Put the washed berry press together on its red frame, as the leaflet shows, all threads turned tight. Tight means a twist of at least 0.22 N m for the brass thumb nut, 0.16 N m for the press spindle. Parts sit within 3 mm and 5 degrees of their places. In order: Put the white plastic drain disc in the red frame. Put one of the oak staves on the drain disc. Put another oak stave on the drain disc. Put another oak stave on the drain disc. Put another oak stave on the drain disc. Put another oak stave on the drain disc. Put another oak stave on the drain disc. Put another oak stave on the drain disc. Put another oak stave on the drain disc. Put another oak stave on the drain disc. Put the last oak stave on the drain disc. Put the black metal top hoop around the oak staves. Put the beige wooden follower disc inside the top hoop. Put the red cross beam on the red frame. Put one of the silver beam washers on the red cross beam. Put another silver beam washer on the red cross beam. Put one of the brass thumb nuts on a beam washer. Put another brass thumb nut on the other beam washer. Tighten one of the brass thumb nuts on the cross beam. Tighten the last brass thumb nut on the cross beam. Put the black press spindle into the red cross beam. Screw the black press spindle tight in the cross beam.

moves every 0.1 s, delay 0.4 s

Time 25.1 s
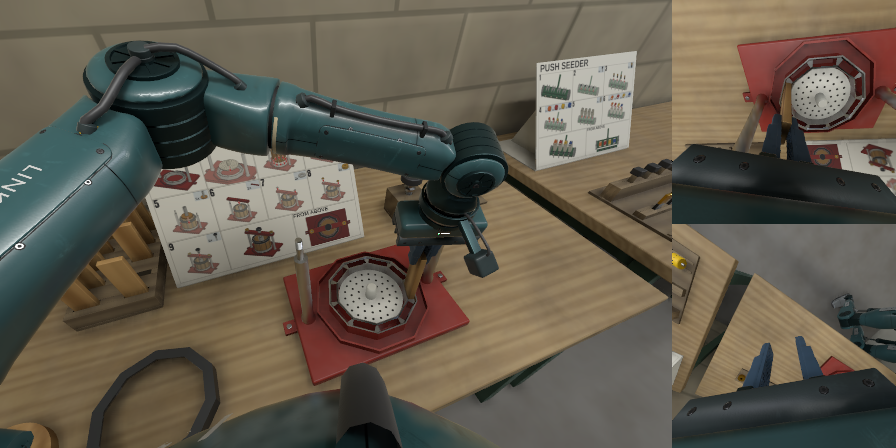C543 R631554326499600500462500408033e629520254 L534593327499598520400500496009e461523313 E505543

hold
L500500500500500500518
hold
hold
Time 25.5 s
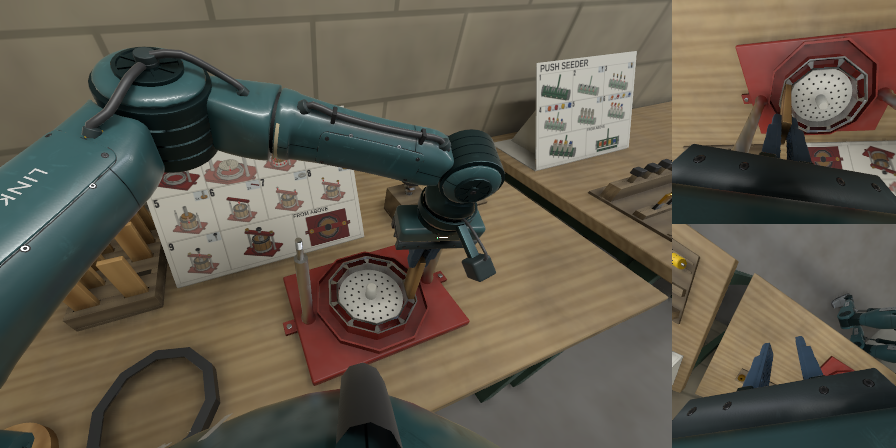C543 R631554326499600500462500408033e629520254 L534594327499598521400500496009e461524313 E505543

hold
L500498500
L500488500
L499475500e497484497
L492461500499497500500e491477496
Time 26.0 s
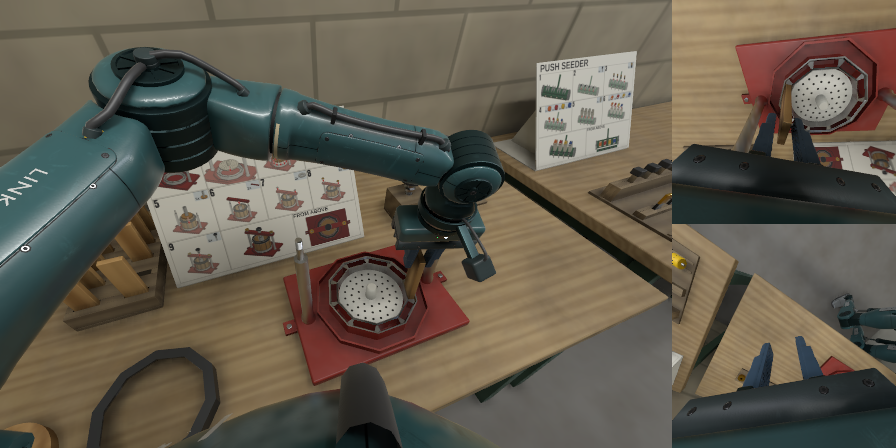C543 R631554326499600500462500408033e629520254 L534594327499598521400500496027e461524313 E505543

L483452501498494500500e483475496
L465460504497487500500e468480499
L448474506495480499500e454487501
L439484507495476499500e446491499
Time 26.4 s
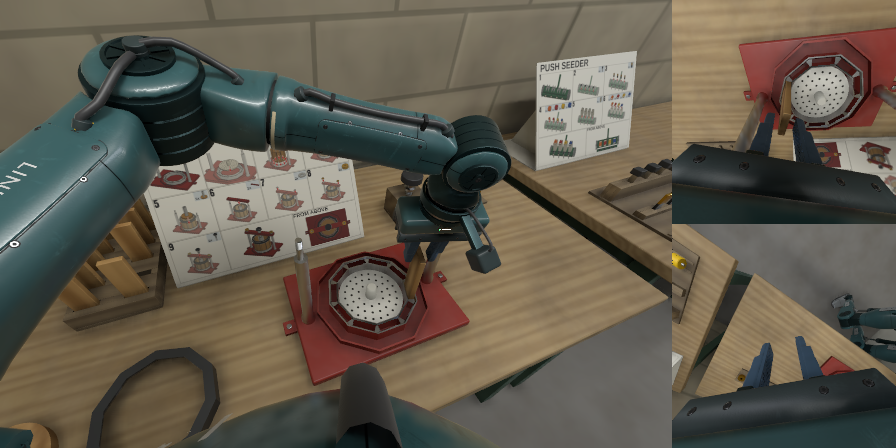C543 R631554326499600500462500408033e629520254 L534589327499598521400500495027e461521312 E505543

L437488507495475499500e444495495
L437489507494475498500e443498491
L437489508494475497500e444500487
L437489508495475497500e446501483
